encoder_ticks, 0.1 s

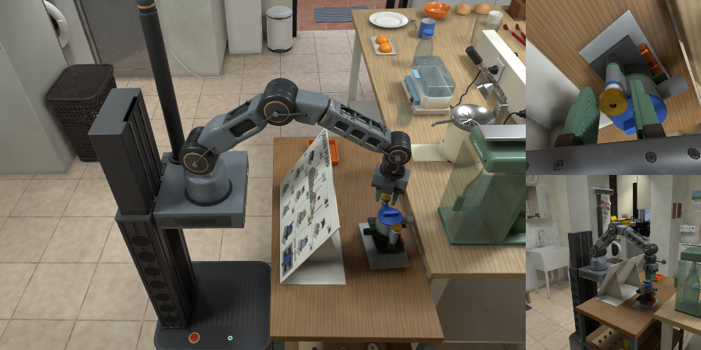R joints 10 44 72 0 63 -78, 614 -101 1045, 1 0 -100, 92 -39 1, 35. Torso joints 585. Base. Camera 301 -969 1964, -4 72 -69, 100 2 -4
2166,2550,2868,2049,2768,1165,35,585,0,0,2048

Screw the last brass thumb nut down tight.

2166,2549,2870,2050,2766,817,35,585,0,0,2048
